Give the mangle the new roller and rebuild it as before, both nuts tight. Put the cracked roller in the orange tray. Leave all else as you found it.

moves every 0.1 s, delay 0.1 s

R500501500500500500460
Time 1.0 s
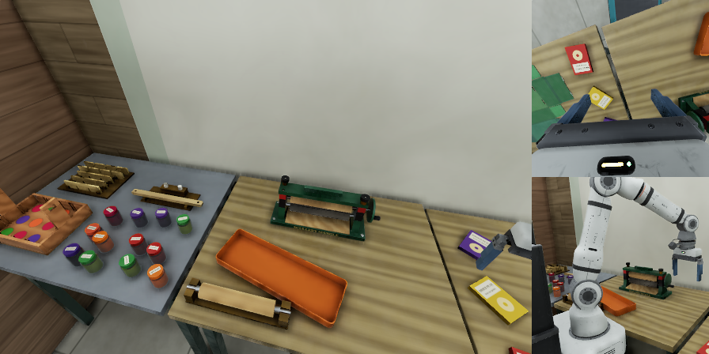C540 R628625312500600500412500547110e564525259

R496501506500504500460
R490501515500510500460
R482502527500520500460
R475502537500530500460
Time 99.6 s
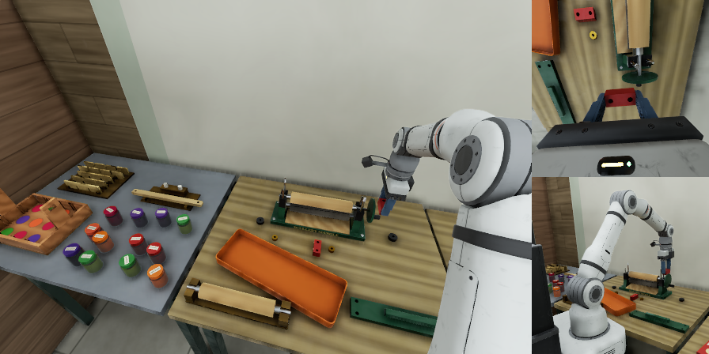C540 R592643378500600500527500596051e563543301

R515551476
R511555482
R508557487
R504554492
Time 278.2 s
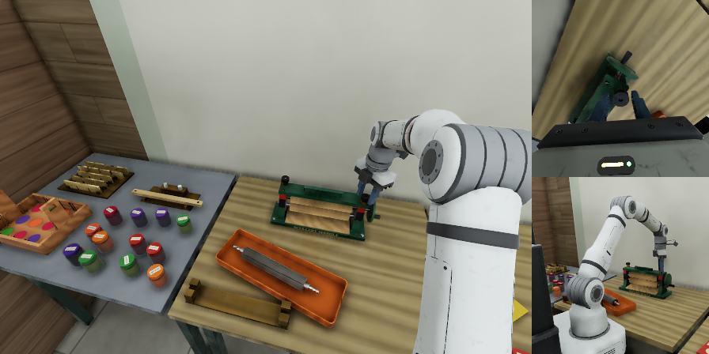C540 R580642391500600500551500414039e559549308

R500501499500461500500
hold
hold
R500501500500500500500
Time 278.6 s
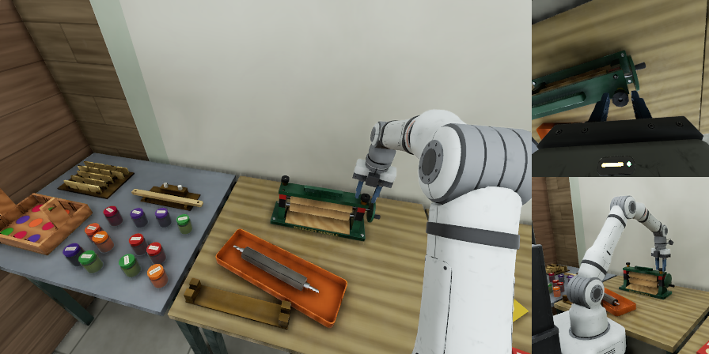C540 R580642391500600500589500455039e559549308

hold
R500501500500500500479
hold
hold
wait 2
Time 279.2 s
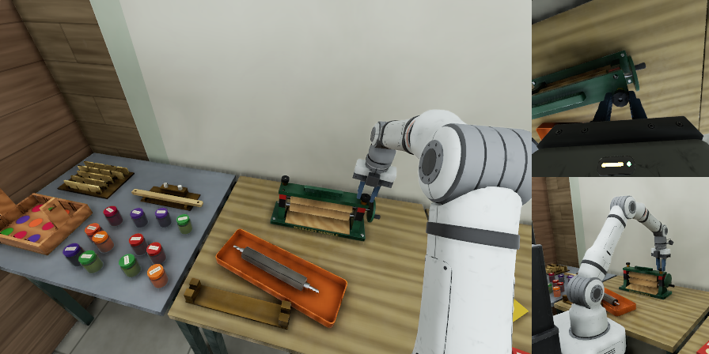C540 R580642391500600500589500455028e559549308

hold
R500501500500504500500
R500501500500525500500
R500501500500548500500
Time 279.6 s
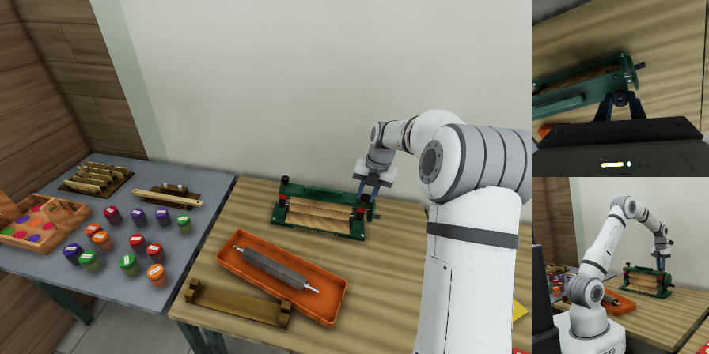C540 R580642391500600500587500450028e559549308

R500501500500560500500
R500501500500563500500
R500501500500564500500
R500501500500564500500
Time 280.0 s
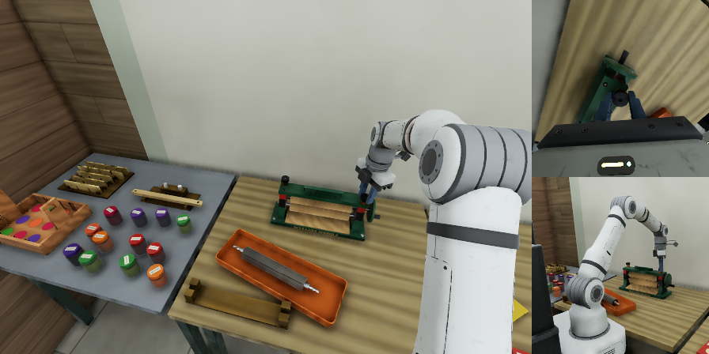C540 R581643391500600500521500402028e559549308

R500501501500563500500
R500501501500563500500
R500501501500563500500
R500501501500563500500
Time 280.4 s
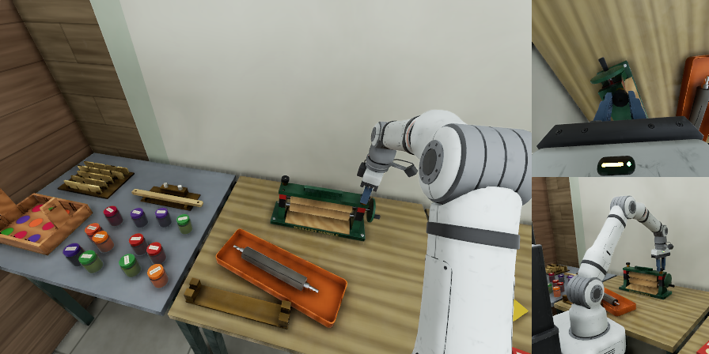C540 R581643391500600500437500423028e560549308

R500501501500563500500
R500501501499564500500
R500501501499564500500
R500501501500563499500
